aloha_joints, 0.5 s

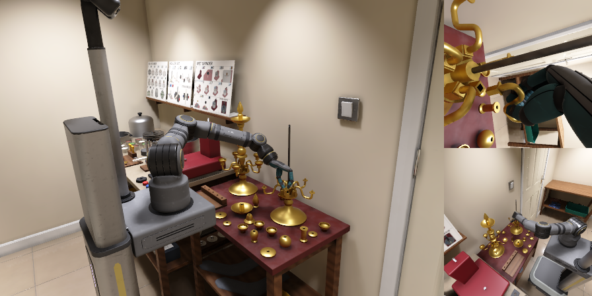R joints -57 79 -71 91 27 47 46, 522 -68 172, -26 -33 -91, 57 -81 13, 0, tips 12 34 103, 20 48 105, 5 43 104. Torso joints 583. Base. Camera -271 -860 704, 51 80 -31, 83 -55 -6
[-0.986, 1.371, -1.247, 1.594, 0.469, 0.822, 0.795, 0.00, 0.012, 0.034, 0.103, 0.020, 0.048, 0.105, 0.005, 0.043, 0.104, 0.583, 0.000, 0.000, 0.000]

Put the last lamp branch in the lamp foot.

[-0.982, 1.434, -1.255, 1.550, 0.468, 0.853, 0.871, 0.00, 0.014, 0.041, 0.101, 0.019, 0.042, 0.103, 0.005, 0.043, 0.104, 0.583, 0.000, 0.000, 0.000]
